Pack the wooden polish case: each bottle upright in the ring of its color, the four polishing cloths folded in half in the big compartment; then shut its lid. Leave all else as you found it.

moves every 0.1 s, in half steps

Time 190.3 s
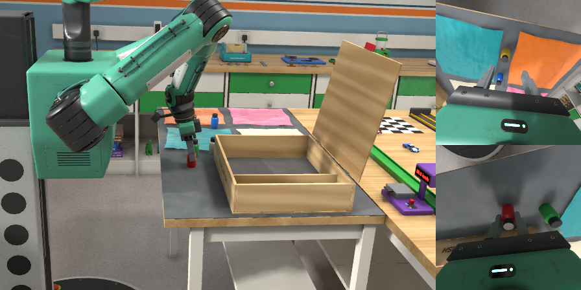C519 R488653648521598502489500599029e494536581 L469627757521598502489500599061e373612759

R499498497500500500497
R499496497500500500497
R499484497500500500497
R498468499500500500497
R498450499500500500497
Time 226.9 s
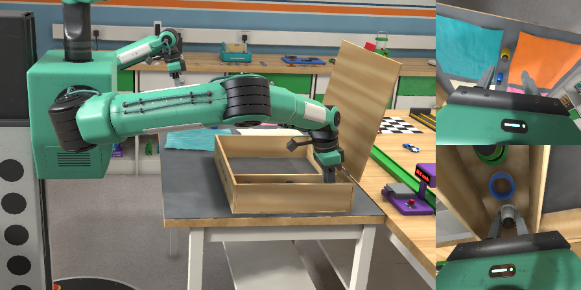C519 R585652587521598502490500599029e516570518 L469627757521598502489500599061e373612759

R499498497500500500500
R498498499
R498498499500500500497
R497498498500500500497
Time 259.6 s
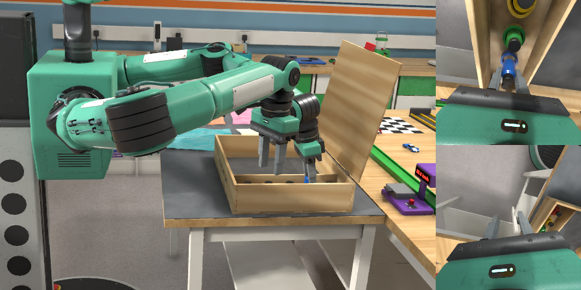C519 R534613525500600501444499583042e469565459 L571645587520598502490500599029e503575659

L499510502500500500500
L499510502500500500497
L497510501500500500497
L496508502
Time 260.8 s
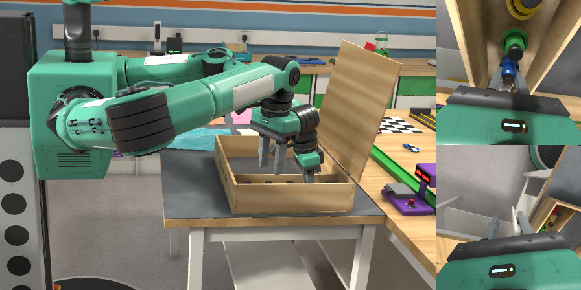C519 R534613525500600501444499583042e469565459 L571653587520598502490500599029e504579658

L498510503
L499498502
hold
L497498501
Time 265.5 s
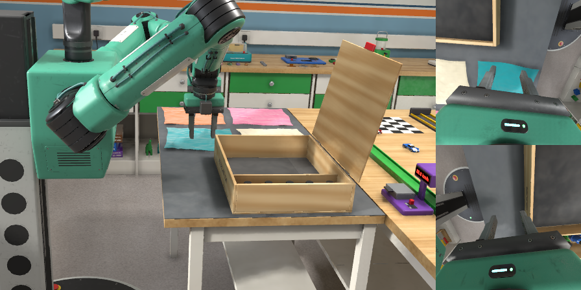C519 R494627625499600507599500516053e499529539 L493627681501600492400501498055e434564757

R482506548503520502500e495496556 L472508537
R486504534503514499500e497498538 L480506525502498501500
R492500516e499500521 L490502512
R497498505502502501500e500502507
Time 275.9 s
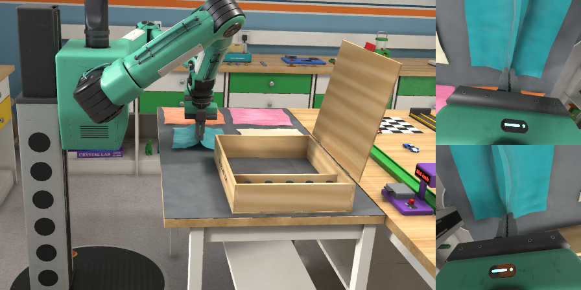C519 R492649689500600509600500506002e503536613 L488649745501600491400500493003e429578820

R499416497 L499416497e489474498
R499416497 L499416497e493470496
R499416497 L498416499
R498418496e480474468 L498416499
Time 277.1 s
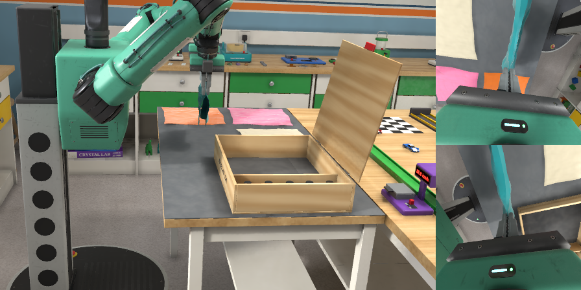C519 R496608678499600509600500507002e494525584 L492608735500600491400500493003e435558813

R530496422498498499500 L525496423500498500500e568460456
R530496422 L526496424e569462451
R530496422 L527498423e566464447
R532496423 L527498423500498500500e566466445
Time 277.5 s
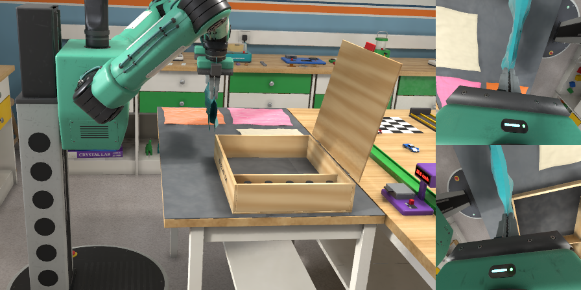C519 R503607662499600509600500508002e492528568 L498607719500600491400499492003e449549802

R530496422498498499500 L527496423e563470441
R530496422 L527496423499498497500e562474440
R530496422 L527498423e560478439
R529496424 L527498423500498500500e558478435
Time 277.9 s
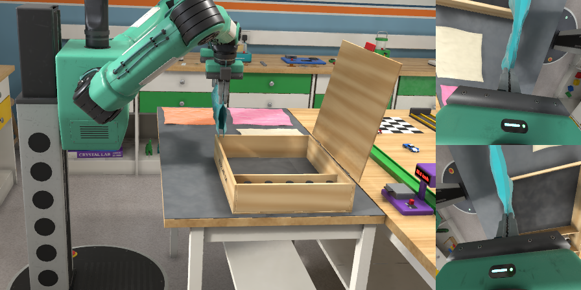C519 R510606646499600509600500509002e488534553 L504606703501600491400500491003e462543790

R529498424 L528498425500498500500
R531496425498498499500e476530440 L528498425
R531494425e474530444 L526498424
R529494424e473532445 L526496424500498500500
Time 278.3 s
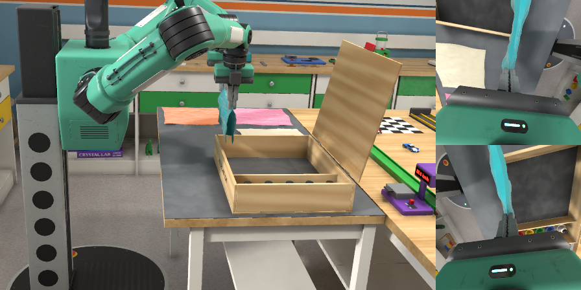C519 R516606630499600509600500510002e482540540 L510606686500600492400499490003e472540776

R529496424500498500500e474534448 L526496424
R529498424e475534453 L528498425499498497500
R525504426e476534456 L523506427
R518512431e476536459 L517514432
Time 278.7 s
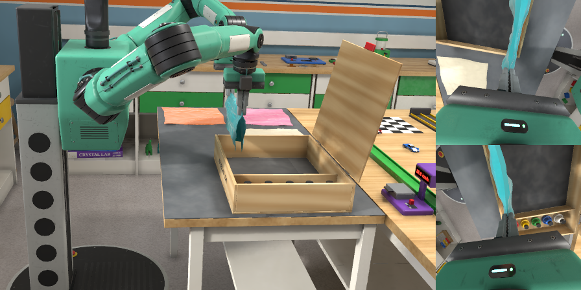C519 R522606614499600510599500511002e476548529 L516606670501600492401500489003e480538760

R509530442e480538464 L509532444
R503544454e486538470 L502548456
R500550474 L500554474
R498548489 L499552490
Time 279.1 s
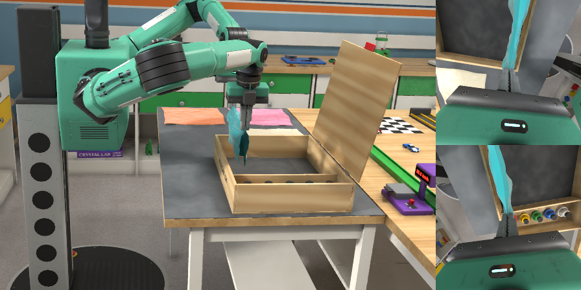C519 R524615604499600509599500511002e472556522 L517615660501600492401500489003e486540751

R497540498e511530493 L499542502
R497530501498500499500e511530493 L498530503
R497514501 L498516503
R497504501
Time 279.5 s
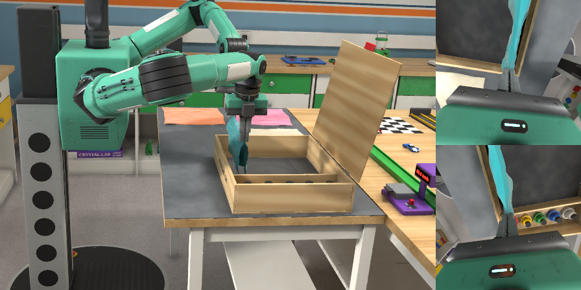C519 R523622603499600509599500511002e474561520 L517622659501600491401500489003e488543750

hold
hold
hold
hold
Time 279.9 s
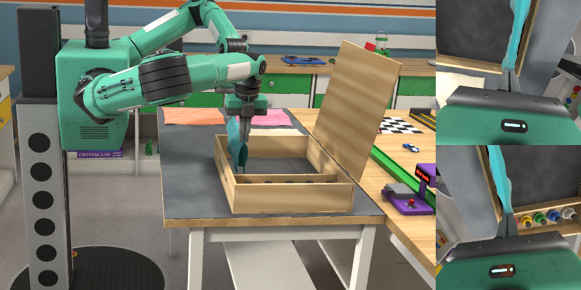C519 R523622603499600509599500511002e474561520 L517622660501600491401500489003e488543750

hold
hold
hold
hold
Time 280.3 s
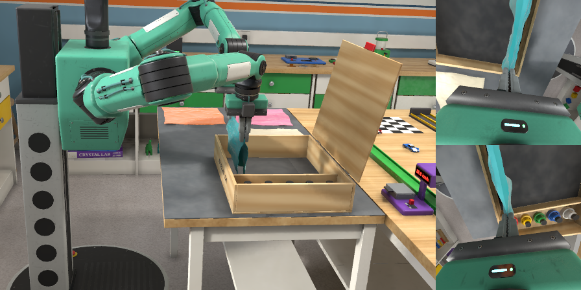C519 R523622603499600509599500511002e474561520 L517622660501600491401500489003e488543750

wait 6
R494500501499498502500 L494502501501498503500
R493504500500498504500 L492506502
R490508501498498506500 L490512501500500504500
R487512501498500506500 L488514500500500507500
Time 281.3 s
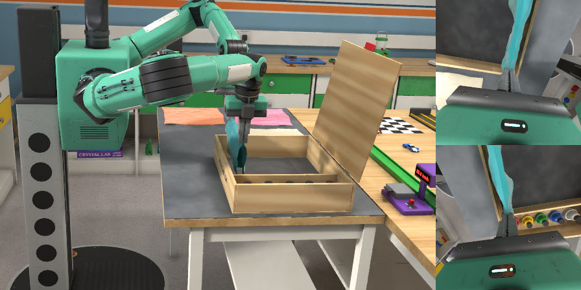C519 R522623603496600508599502512002e474561521 L516623659499600491401498488003e489544750

R485518502499500509500 L484518499498500511500
R485522502498500511500 L484522499498500511500
R491524504498500511500 L490524501498500511500
R500522504498500511500 L501522503498500511500
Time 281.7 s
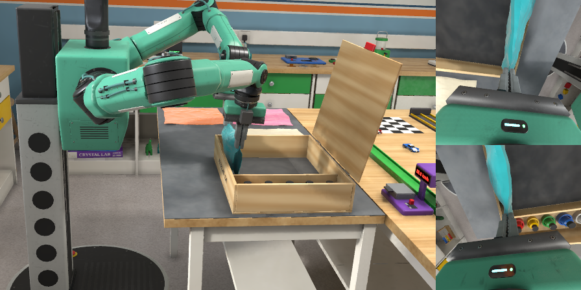C519 R520628604490599507599509512002e476562522 L513628659491599490401490488003e491549750

R511522505501500510500 L512522503499500509500
R521520504499500509500 L519522503499500509500
R523520505499500509500 L521520504500500507500
R523518505500500507500 L525518506498498506500e513522491
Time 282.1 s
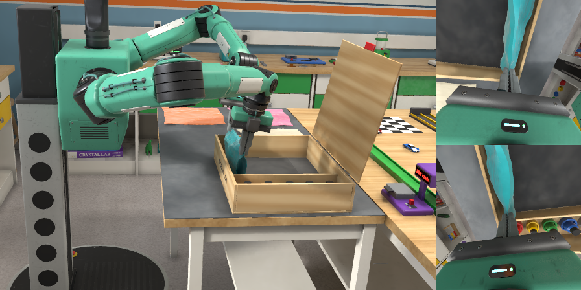C519 R524633604482598507598517512002e481563525 L517633659485598490402484488003e494554750

R523516505498500506500 L526518504498500506500
R526516504498500506500e527496524 L524518503498500506500
R525518506498500506500 L523518505498500506500
R523520505500500504500 L525520506498500506500
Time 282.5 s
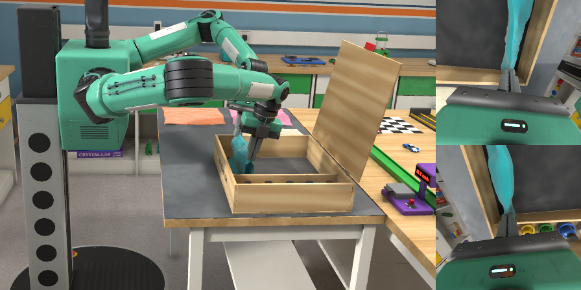C519 R529637605478597506597521512002e486563529 L523637660480597489403479488003e496559748

R521522504500500504500 L523522505498500506500
R523520505500500504500 L521522504500500504500
R521520504500500504500 L521520504500500504500
R521520504500500504500 L521520504
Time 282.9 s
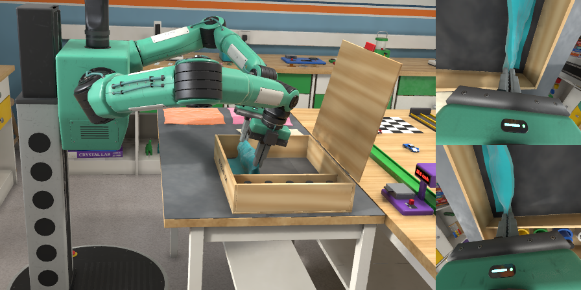C519 R534642605474596506596525512002e491565533 L528642661476596489404475488003e499564747

R521522504 L521522504
R521522504 L521524504
R520522506 L521524504
R520522506 L521522504500500500500
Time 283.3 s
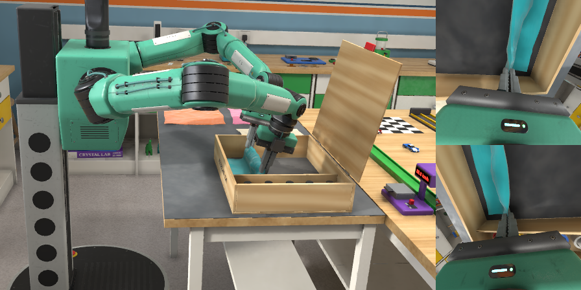C519 R539647606473596506596526512002e495567536 L533647661475596488404474488003e500569745

R520524506 L520522506
R519522503 L518524505
R517520503e515506517 L517520503
R512516503 L514516504
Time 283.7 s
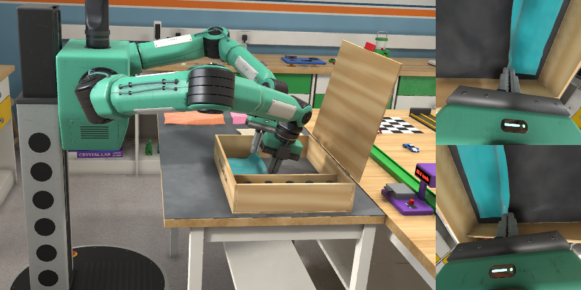C519 R544652606473596506596526512002e498569539 L537652662475596489404474488003e502573743

R510510504 L508512503
R506506502 L506508502
R503502502
R499500502
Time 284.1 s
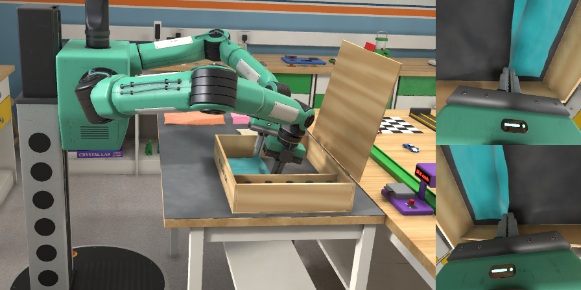C519 R546654607473596506596526511002e499570540 L539654662475596489404474488003e502575743

hold
hold
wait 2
R498498503 L497498505
R497498505
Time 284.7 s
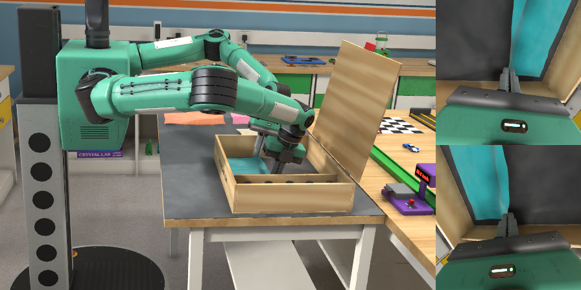C519 R546654607473596506596526512002e499570540 L539654662475596489404474488003e502574743

hold
hold
hold
R497498501500500500520 L499498502500500500520
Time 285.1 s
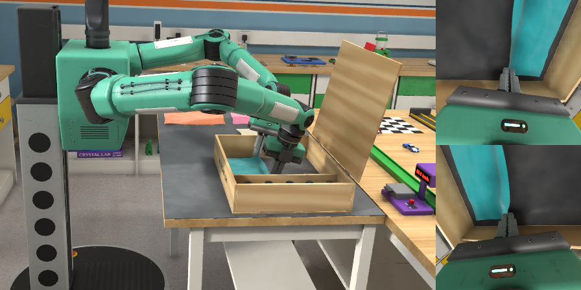C519 R546654607473596506596526512002e499570540 L539654662475596489404474488003e502574743

hold
hold
R499496502
hold
hold
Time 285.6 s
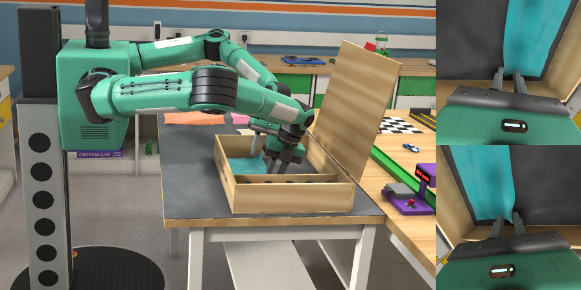C519 R546654607473596506596526512022e499570540 L539654662475596489404474488023e502574743

hold
R502498501 L502496501
R508496503498500499500 L506496502
R512494503 L512494503
R517492503 L517492506
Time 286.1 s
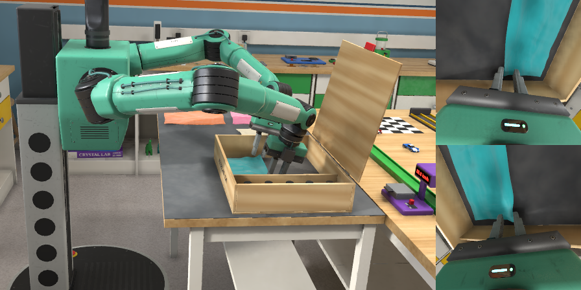C519 R547654607473596505596526511022e500569541 L541654663475596489404474488023e502575742

R523488505 L523488505
R526482504 L526482504
R523464505 L524464503e501490484
R521446504 L521446504e499482487
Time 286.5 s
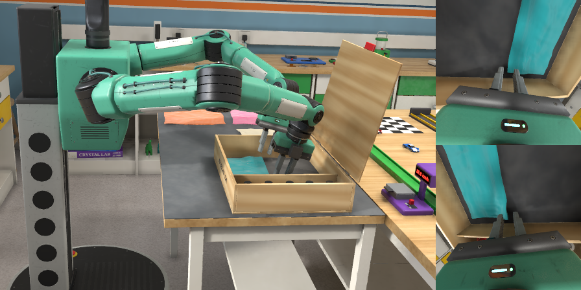C519 R553650608473596505596526511022e502569544 L546650663475596489404474488023e502574740

R517430503 L517430503e496474488
R514424504 L513424506e495472490
R512422510 L512424510e493470493
R513428517499500497505 L511430516499500497505
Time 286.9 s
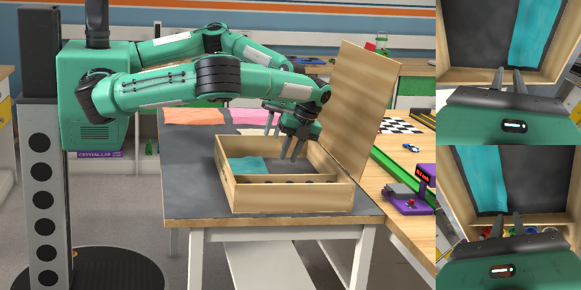C519 R557635609474596506596526511022e501563546 L550635664475596489404474488023e501567739

R506446539500500496500e510474530 L507446538499500494500
R503466563500500493511e515476540 L501464562501500491507
R501480585500498488500e521482549 L499480584502498489500
R499488596501498487507e524488553 L497490595501498487506
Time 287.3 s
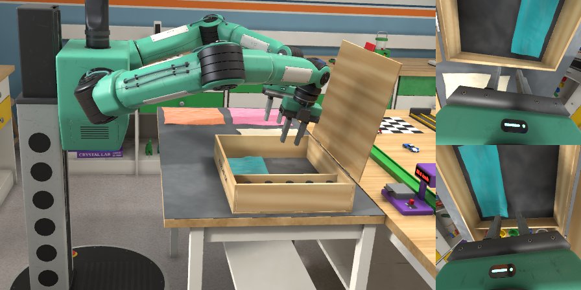C519 R558627621479598506597520512033e504558553 L551627676481598489403480488034e497561749

R497492598504498486500e524488555 L495494598501498487500
R497494598504498486506 L495494598501498487506
R497494598502498485500 L496494597503498488500
R497494598501498487506 L495494598503498488506
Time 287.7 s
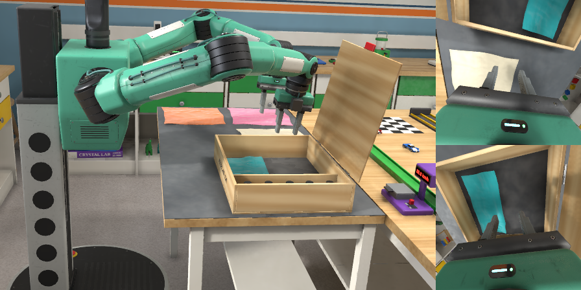C519 R558626641489599507599510514046e508555565 L551626696491599490402490486046e489559766

R497494598503498488500 L496494599501500487500
R500496597503500488500e517490574 L497494598501500487503e457496565
R503498596502500489500 L501498595502498489500
R507502597503500492500 L506502596
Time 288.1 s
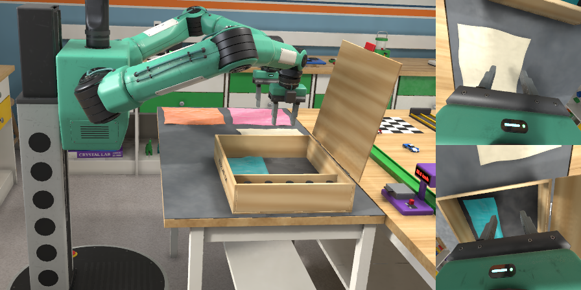C519 R559625662497600508599502514052e512552580 L551625717500600491401499485055e479558781

R512508597 L512508597502500497500
R516510595501500498503 L517510596
R517512593 L518510594e483518527
R515510592 L517510593e485518524
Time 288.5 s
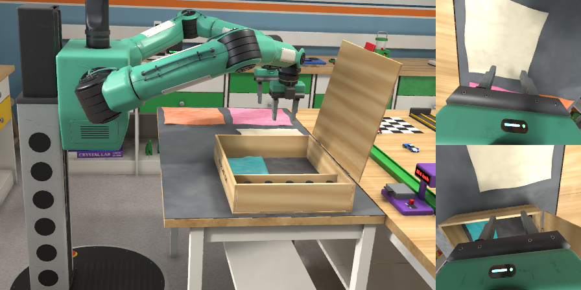C519 R563628682499600508599500514055e516556599 L555628737502600491401500485055e474562790

R513510581 L513508581e487518520
R511508566 L509508567e494516513
R508506548 L510504549
R506502532 L507502533
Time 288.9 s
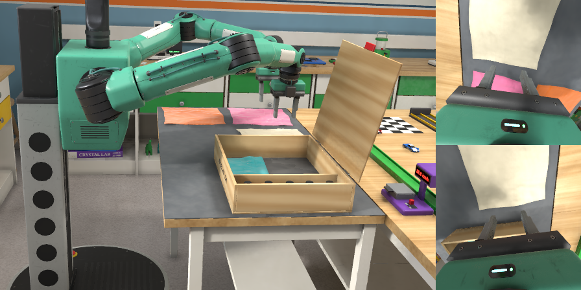C519 R566630697499600508599500515055e516561614 L557630753501600491401500485055e471565794

R502500515 L502498515
hold
hold
hold
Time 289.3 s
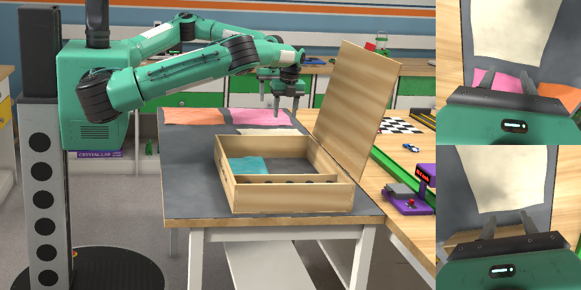C519 R566630699499600508599500515055e516562617 L558630755501600491401500485055e471565794

hold
hold
R499498497 L498498496
R499498494 L499498494
hold
